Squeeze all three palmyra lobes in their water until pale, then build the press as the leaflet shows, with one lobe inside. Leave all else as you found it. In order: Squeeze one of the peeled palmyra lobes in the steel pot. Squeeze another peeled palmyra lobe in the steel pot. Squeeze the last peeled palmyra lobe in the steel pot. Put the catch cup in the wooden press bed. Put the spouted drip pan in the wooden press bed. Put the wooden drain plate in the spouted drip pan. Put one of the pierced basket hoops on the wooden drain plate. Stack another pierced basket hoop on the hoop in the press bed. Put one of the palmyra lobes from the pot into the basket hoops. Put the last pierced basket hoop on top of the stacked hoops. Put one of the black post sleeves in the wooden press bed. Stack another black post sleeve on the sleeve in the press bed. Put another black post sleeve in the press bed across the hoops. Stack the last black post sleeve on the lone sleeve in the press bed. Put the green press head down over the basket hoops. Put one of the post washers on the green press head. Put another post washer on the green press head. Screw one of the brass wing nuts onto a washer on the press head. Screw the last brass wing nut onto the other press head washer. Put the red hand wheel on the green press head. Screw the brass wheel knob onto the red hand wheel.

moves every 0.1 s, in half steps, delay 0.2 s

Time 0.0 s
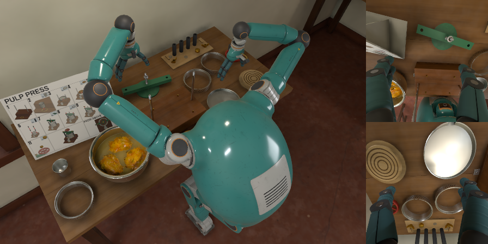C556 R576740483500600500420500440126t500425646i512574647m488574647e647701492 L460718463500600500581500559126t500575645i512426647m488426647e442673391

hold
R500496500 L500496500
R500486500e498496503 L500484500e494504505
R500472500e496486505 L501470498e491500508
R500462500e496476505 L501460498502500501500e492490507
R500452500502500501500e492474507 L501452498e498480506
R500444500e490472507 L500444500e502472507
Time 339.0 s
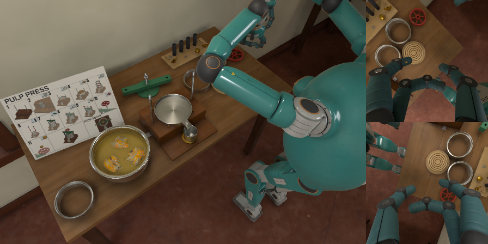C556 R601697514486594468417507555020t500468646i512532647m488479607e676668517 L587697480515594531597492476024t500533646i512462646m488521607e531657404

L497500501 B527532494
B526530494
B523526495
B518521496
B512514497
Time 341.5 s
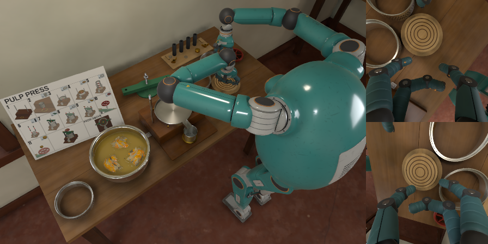C556 R568749503509598483429518568020t500468646i512532647m488479607e638689512 L571748467519593530594491466024t500533646i512462646m488521607e502685403

R495526493502502497500 L505526491
hold
hold
hold
hold
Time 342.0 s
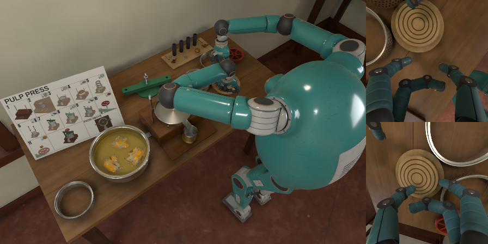C556 R567755501512598485430519569020t500468646i512532647m488479607e635692510 L572755465519593530594492466024t500533646i512462646m488521607e502689402

R496520500
R494542499
R495548497
R496540500
R499532497
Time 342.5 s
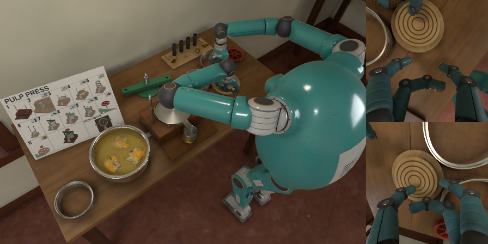C556 R566762501512598485430519569020t500468646i512532647m488479607e633695508 L572755465519593530594492466024t500533646i512462646m488521607e502689402

R507526495
R518516489
R525504485
R527498481
R528500479
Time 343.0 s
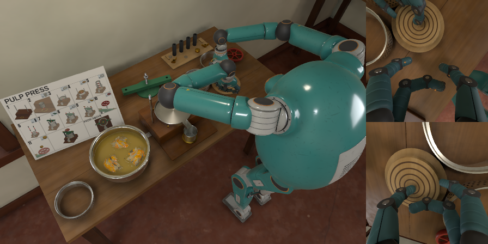C556 R569767499512598485430519569021t500468646i512532647m488479607e636699508 L572755465519593530594492466024t500533646i512462646m488521607e502689402

R529500482
R528496484
R517474491
R510452503499500502500e513470514
R530450524492496514500
